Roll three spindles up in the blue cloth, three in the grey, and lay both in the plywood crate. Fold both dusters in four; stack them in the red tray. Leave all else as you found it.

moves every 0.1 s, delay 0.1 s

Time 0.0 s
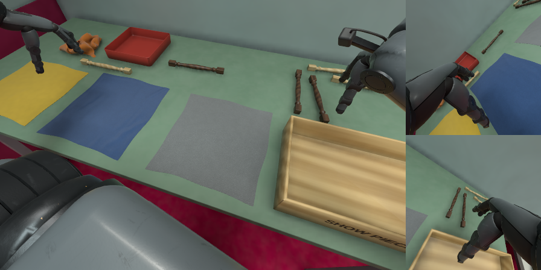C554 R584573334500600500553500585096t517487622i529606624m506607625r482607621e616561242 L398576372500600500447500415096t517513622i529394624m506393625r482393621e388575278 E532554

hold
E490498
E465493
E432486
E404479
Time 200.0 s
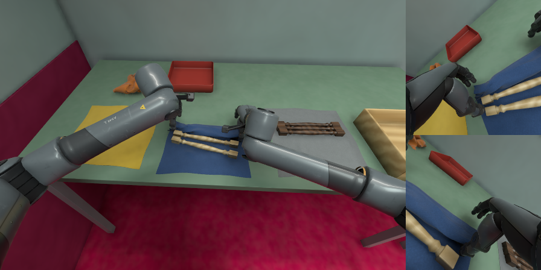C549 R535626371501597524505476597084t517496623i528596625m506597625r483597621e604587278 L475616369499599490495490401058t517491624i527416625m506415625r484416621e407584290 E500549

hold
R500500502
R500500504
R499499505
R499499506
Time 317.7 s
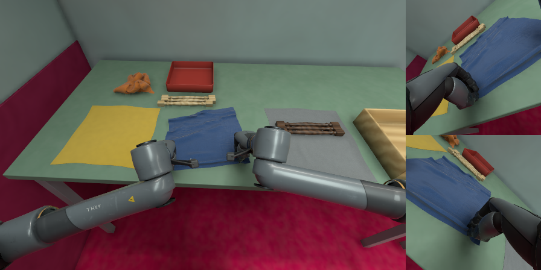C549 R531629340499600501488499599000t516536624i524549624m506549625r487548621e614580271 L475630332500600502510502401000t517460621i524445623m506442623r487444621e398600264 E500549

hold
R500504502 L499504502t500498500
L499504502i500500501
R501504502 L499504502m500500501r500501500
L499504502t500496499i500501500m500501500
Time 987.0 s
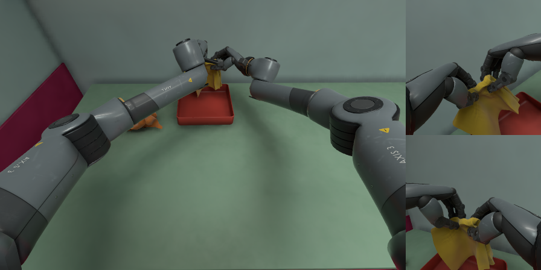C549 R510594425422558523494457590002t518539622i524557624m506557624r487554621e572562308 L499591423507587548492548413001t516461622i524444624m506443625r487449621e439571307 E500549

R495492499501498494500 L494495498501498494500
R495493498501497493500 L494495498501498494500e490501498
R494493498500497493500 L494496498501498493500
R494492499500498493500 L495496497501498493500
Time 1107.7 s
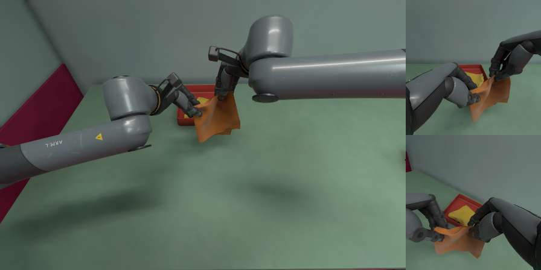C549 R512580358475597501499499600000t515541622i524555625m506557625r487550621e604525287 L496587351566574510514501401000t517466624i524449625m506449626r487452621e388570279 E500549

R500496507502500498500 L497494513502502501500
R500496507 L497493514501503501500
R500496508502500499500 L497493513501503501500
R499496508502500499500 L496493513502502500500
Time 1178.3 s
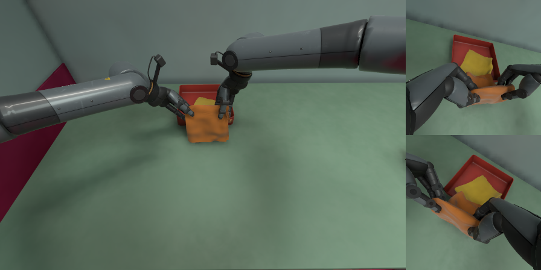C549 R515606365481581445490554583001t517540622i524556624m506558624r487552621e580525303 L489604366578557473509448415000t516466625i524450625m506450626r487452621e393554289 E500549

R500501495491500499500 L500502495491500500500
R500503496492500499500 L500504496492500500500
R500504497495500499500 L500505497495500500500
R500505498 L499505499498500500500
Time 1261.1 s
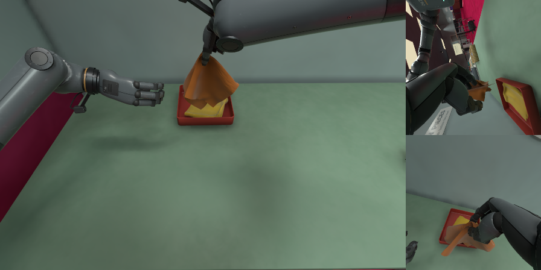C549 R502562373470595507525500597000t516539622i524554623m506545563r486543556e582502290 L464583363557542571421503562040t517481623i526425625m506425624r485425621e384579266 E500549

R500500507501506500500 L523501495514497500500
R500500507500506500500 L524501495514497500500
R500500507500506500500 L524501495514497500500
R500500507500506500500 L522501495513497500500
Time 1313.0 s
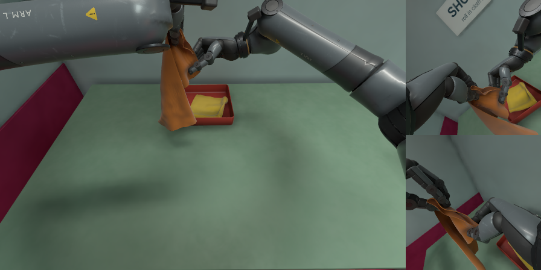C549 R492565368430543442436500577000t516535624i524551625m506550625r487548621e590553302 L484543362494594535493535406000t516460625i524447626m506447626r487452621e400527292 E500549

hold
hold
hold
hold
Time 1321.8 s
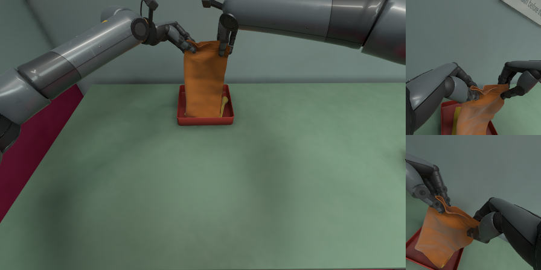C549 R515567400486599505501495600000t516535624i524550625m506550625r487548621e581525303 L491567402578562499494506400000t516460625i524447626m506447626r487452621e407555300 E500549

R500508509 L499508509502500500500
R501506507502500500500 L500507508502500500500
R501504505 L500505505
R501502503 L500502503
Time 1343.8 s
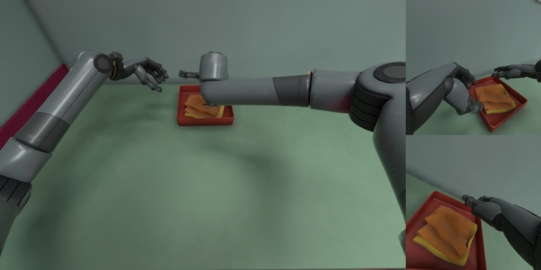C549 R509607397499599516525485596034t572591581i533638602m506644610r479635606e574546309 L463592391568574499483514402044t517483624i526423625m506423624r485423621e402586284 E500549

Rt498502500i498484509m500493505r500499501
Rt502498502i496461511m500467515r502480512
Rt501497503i495453503m500448510r504457513
Ri497463494m500452500r505447503
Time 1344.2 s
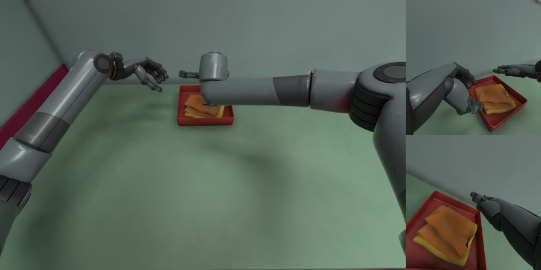C549 R509607397499599516525485596012t563600576i531619611m506638613r479635605e574546309 L464592391568574499483514402044t517483624i526423625m506423624r485423621e402586284 E500549

Rt502497502i499483494m500471495r503461494
Rt503497501i499493496r502481493
Rm500493497
Rm500496497
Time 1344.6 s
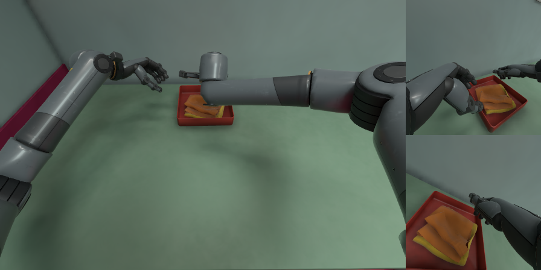C549 R509607397499599516525485596000t565596579i527583606m506589614r484581606e574546309 L464592391568574499483514402044t517483624i526423625m506423624r485423621e402586284 E500549

Ri500497502r500497502
hold
Ri500497502r500497502
Ri500497502r500497502
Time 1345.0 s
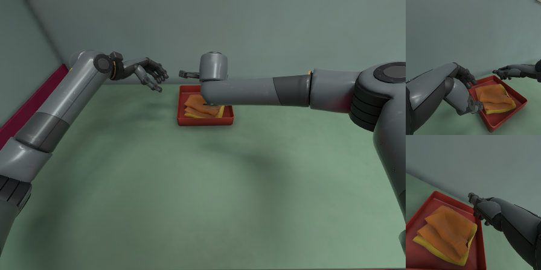C549 R509607397499599516525485596000t567595579i527579606m506585611r484577607e574546309 L464592391568574499483514402044t517483624i526423625m506423624r485423621e402586284 E500549

Ri500497502r500497502
Ri500497502r500497502
Ri500497502r500497502
Ri500497502
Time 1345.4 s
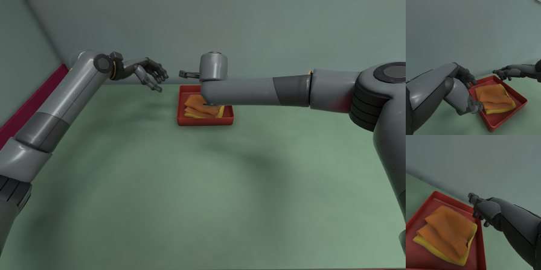C549 R509607397499599516525485596000t567595579i527576609m506585611r485574610e574546309 L464592391568574499483514402044t517483624i526423625m506423624r485423621e402586284 E500549

Ri500497502r500499502
Ri500497501r500501502
Ri500496501
Ri500496501r500502502
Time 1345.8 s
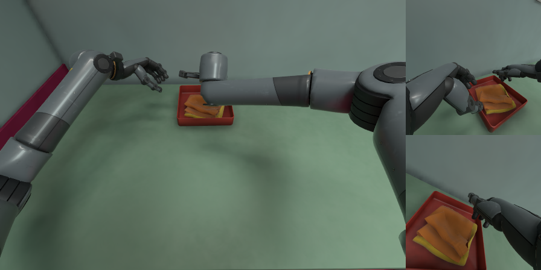C549 R509607397499599516525485596000t567595579i526572611m506585611r485573612e574546309 L463592391568574499483514402044t517483624i526423625m506423624r485423621e402586284 E500549

Ri500496501r500502502
Ri500496501r500502502
Ri500496501r500502502
Ri500498501r500502502
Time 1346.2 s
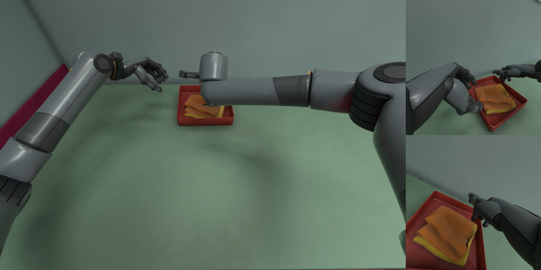C549 R509607397499599516525485596000t567595579i526567612m506585611r485575615e574546309 L463592391568574499483514402044t517483624i526423625m506423624r485423621e402586284 E500549

Ri500500501r500503501
Ri500501502r500503501
Rr500503501
Ri500501502
Ri500502502r500502501
R499500500r500502501 L499500500
R498501502i500502502 L496500499
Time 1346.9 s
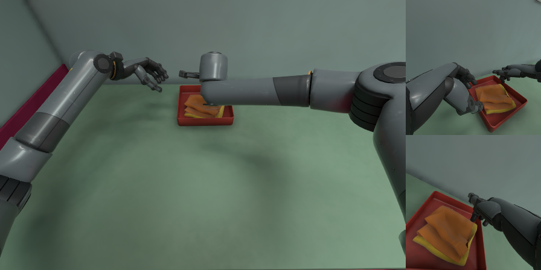C549 R509607397499599516525485596000t567595579i526567616m506585611r484580618e574546309 L464592391568574499483514402044t517483624i526423625m506423624r485423621e402586284 E500549

R497504504500501500500i500502502r500502501 L490499499499499500500
R494506505499501499500i500502502 L485498498
R492507508499502499500i500502501r500502501 L480498498499499500500
R490508510500503499500i500503501 L476498498498499501500
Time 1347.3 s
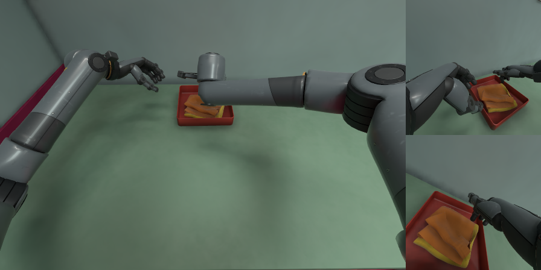C549 R507609399499599515526486596000t567595579i526570619m506585611r484583619e570547310 L459592391568574499484513402044t517483624i526423625m506423624r485423621e400585283 E500549

R490510510500503498500i500503501r500502501 L473497497
R490510510500502498500i500502501 L473497497498499500500
R490510510500502499500i500501501r500502501 L474497498
R490510510500502499500i500501501 L476498497499500500500
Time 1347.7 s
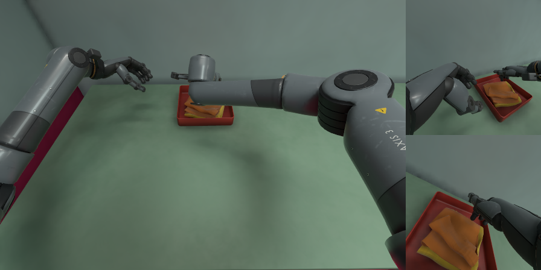C549 R503613403502599514529486595000t567595579i526573620m506585611r484585620e561551311 L448591390567574499486511402044t517483624i526423625m506423624r485423621e397583281 E500549

R492512509500502499500i500502501 L477498498499499501500
R493514508500502499500i500502501 L481498498498499500500
R494515505i500502501 L486498499
R496516503500501500500i500502501 L491499499
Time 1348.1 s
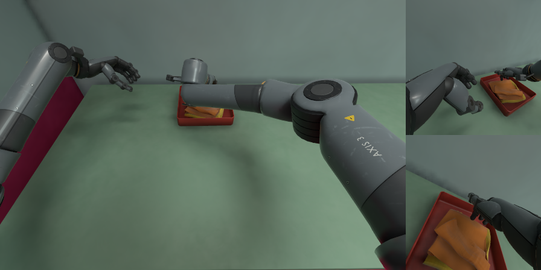C549 R500618407504599513532487594000t567595579i526575621m506585611r484587621e551556311 L439590389567574498487509401044t517483624i526423625m506423624r485423621e394582279 E500549

R499515502i500502501 L496499499500500501500
R500510501i500502501
R500505500i500502501
Ri500502501
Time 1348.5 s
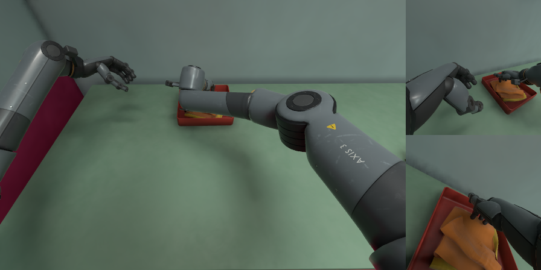C549 R499624408504599513533487593000t567595579i526578623m506585611r484587621e546560310 L436590389567574498487508401044t517483624i526423625m506423624r485423621e394581279 E500549

Ri500502501 L500499500
R501500500i500502501
Ri500502501
Ri500503501
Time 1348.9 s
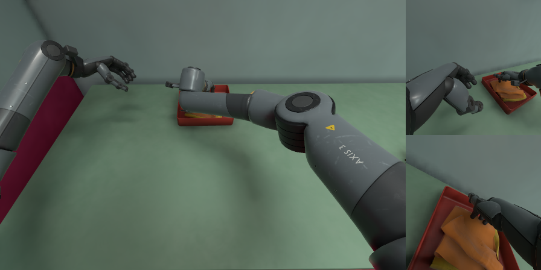C549 R499625408504599513533487593000t567595579i527581624m506585611r484587621e546560310 L436590389567574498487508401044t517483624i526423625m506423624r485423621e394581279 E500549

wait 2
R500501500
R500502500
R500502499
R500502500
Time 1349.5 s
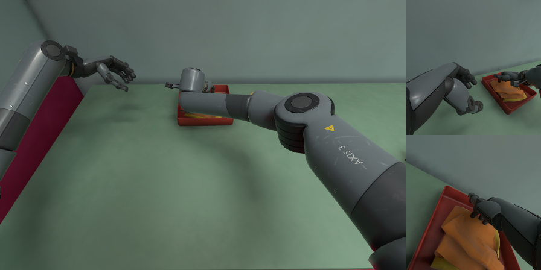C549 R499626408504599513533487593000t567595579i527584625m506585611r484587621e546561310 L436590389567574498487508401044t517483624i526423625m506423624r485423621e394581279 E500549

R500502500
R500502500
R501502500
R500502500
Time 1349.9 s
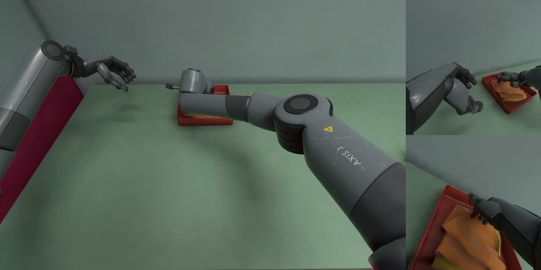C549 R499627408504599513533487593000t567595579i527584625m506585611r484587621e546561310 L436590389567574498487508401044t517483624i526423625m506423624r485423621e394581279 E500549

R500502500
R500502500
R500502500
R500502499e499498502
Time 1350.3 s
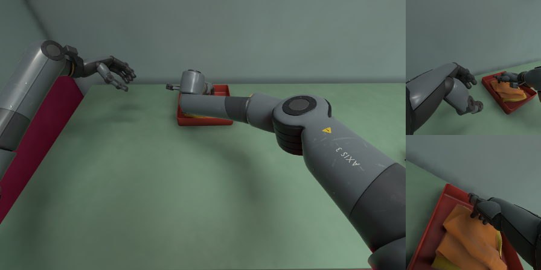C549 R499628408504599513533487593000t567595579i527584625m506585611r484587621e545562310 L436590389567574498487508401044t517483624i526423625m506423624r485423621e394581279 E500549

R500502499
R500502500
R500500500 L500500500
hold
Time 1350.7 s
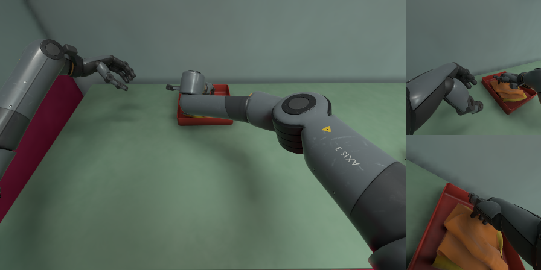C549 R499628408504599513533486593000t567595579i527584625m506585611r484587621e545561310 L436589389567574498487508401044t517483624i526423625m506423624r485423621e394581279 E500549

hold
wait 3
R500497500
R500495500
R499496498
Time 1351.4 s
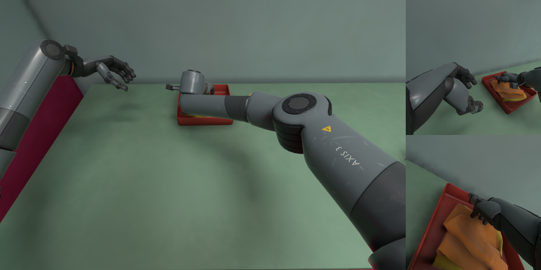C549 R499627408504599513533487593000t567595579i527584625m506585611r484587621e545561310 L436589389567574498487508401044t517483624i526423625m506423624r485423621e394581279 E500549

R498499495
R497500494
R497500494
R497500494
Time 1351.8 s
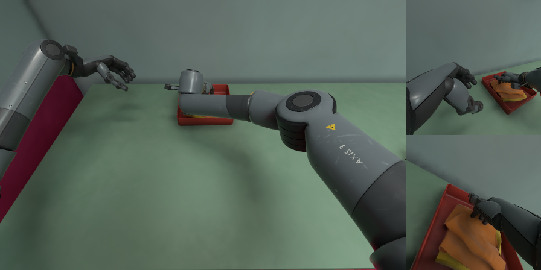C549 R498626407504599513533486593000t567595579i527584625m506585611r484587621e547560310 L436589389567574498487508401044t517483624i526423625m506423624r485423621e394581279 E500549

R497499494
R497499494
R497500494
R496500494
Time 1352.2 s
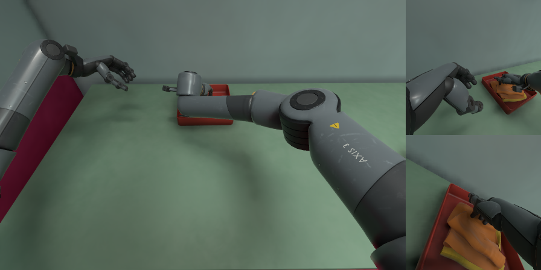C549 R496626404504599513533486593000t567595579i527584625m506585611r484587621e548559311 L436589389567574498487508401044t517483624i526423625m506423624r485423621e394581279 E500549

R496500494
R497500494
R497500494
R497501494
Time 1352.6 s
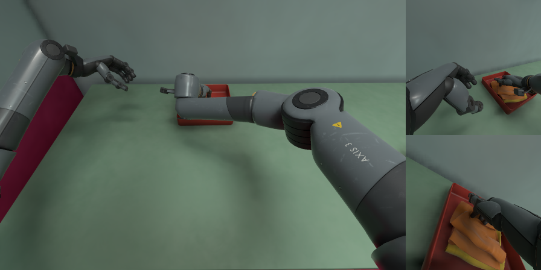C549 R495626401504599513533486593000t567595579i527584625m506585611r484587621e549559311 L436589389567574498487508401044t517483624i526423625m506423624r485423621e394581279 E500549

R497500495
R497500495
R497500494
hold
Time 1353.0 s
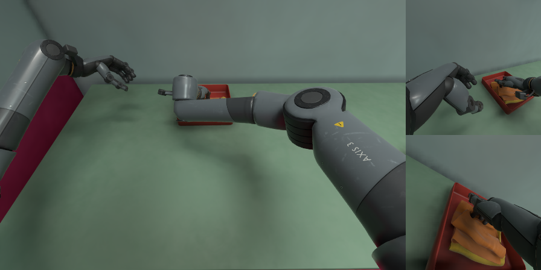C549 R493626399504599513533486593000t567595579i527584625m506585611r484587621e550559311 L436589389567574498487508401044t517483624i526423625m506423624r485423621e394581279 E500549

hold
hold
hold
R499498498
R498496496
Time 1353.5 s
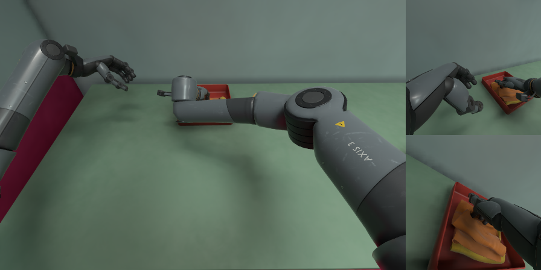C549 R493626398504599513533487593000t567595579i527584625m506585611r484587621e550559311 L436589389567574498487508401044t517483624i526423625m506423624r485423621e394581279 E500549

R498495495
R499494495
R499493495
R499493495
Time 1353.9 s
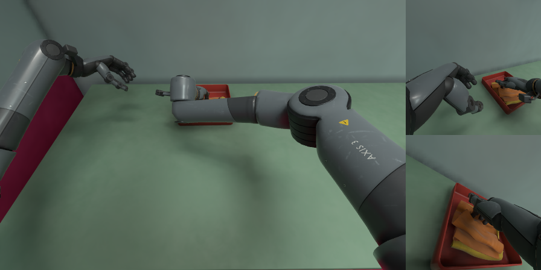C549 R492624396504599513533487593000t567595579i527584625m506585611r484587621e552558311 L436589389567574498487508401044t517483624i526423625m506423624r485423621e394581279 E500549

R498493494
R498493494e502492501
R498493493
R498494493
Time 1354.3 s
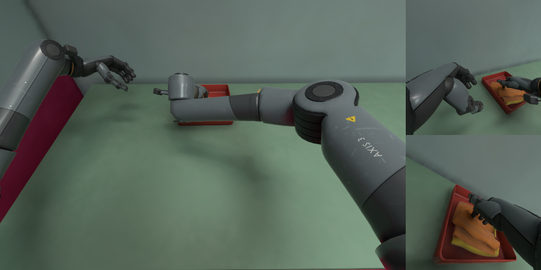C549 R491621394504599513533486593000t567595579i527584625m506585611r484587621e553555311 L436590389567574498487508401044t517483624i526423625m506423624r485423621e394581279 E500549

R499496496
hold
hold
hold
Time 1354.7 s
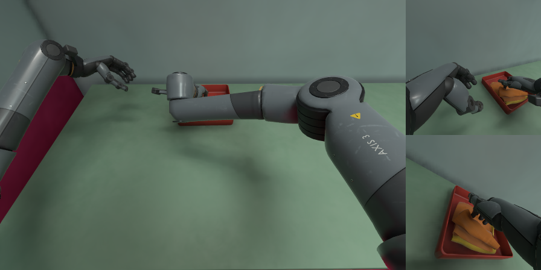C549 R491620392504599513533486593000t567595579i527584625m506585611r484587621e554554312 L436590389567574498487508401044t517483624i526423625m506423624r485423621e394581279 E500549

hold
hold
hold
hold
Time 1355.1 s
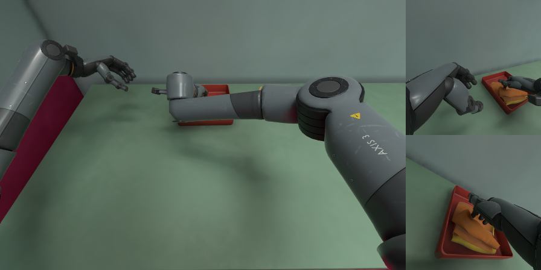C549 R491620392504599513533487593000t567595579i527584625m506585611r484587621e554554312 L436590389567574498487508401044t517483624i526423625m506423624r485423621e394581279 E500549

R499498496
R498496493
R497495492
R497496491
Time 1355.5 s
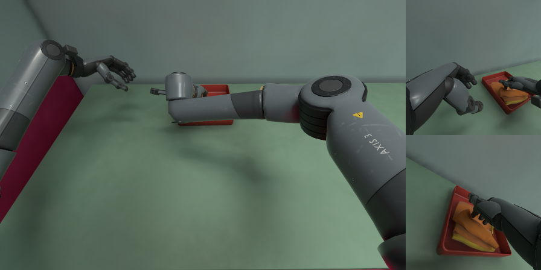C549 R490619390504599513533486593000t567595579i527584625m506585611r484587621e555553312 L436590389567574498487508401044t517483624i526423625m506423624r485423621e394581279 E500549

R498497491
R497497491
R497498490
R497500490
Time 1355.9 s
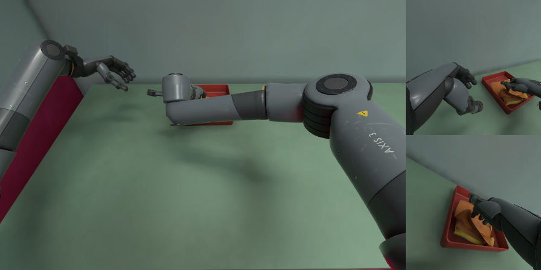C549 R489617386504599513533486593000t567595579i527584625m506585611r484587621e556552312 L436590389567574498487508401044t517483624i526423625m506423624r485423621e394581279 E500549

R497501490
R497501490
R497502490
R497502490e499498501
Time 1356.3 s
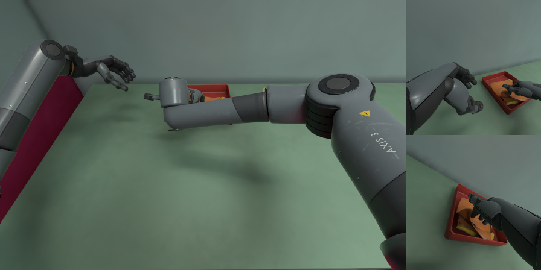C549 R488618382504599513533486593000t567595579i527584625m506585611r484587621e557553312 L436590389567574498487508401044t517483624i526423625m506423624r485423621e394581279 E500549

R498501493
hold
hold
hold
R498499499
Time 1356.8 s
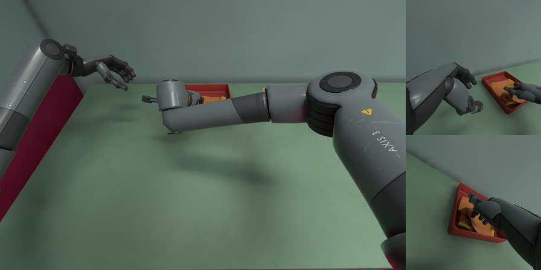C549 R487618379504599513533486593000t567595579i527584625m506585611r484587621e557551312 L436589389567574498487508401044t517483624i526423625m506423624r485423621e394581279 E500549

R495499497
R494499496
R494499495
R494498495
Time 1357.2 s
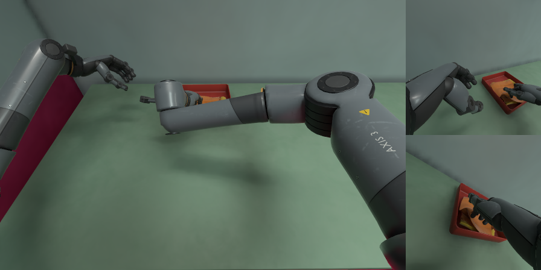C549 R485617379504599513533486593000t567595579i527584625m506585611r484587621e556552312 L436589389567574498487508401044t517483624i526423625m506423624r485423621e394581279 E500549

R495498495
R496499495
R496499495
R496498495
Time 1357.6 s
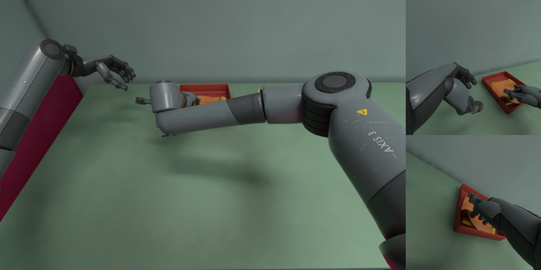C549 R483617376504599513533487593000t567595579i527584625m506585611r484587621e555552312 L436589389567574498487508401044t517483624i526423625m506423624r485423621e393581279 E500549

R496498495
hold
R499499499
hold
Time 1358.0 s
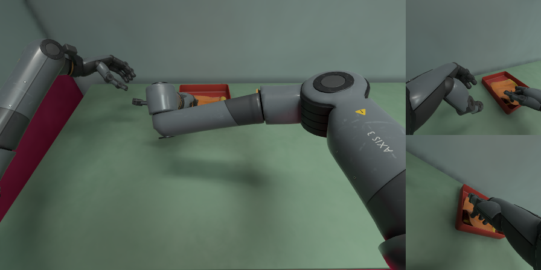C549 R481616375504599513533486593000t567595579i527584625m506585611r484587621e554551312 L436589389567574498487508401044t517483624i526423625m506423624r485423621e394581279 E500549

hold
hold
R500498499
R500496499
R501492500
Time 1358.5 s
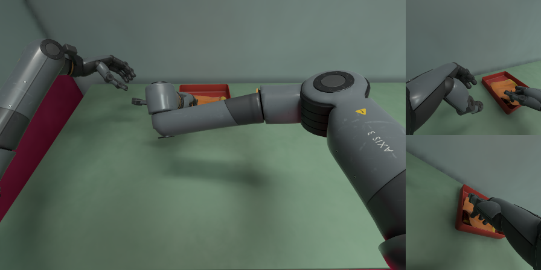C549 R481616374504599513533487593000t567595579i527584625m506585611r484587621e554551312 L436589389567574498487508401044t517483624i526423625m506423624r485423621e393581279 E500549

R501489500
R503488502
R505491503500499500500
hold
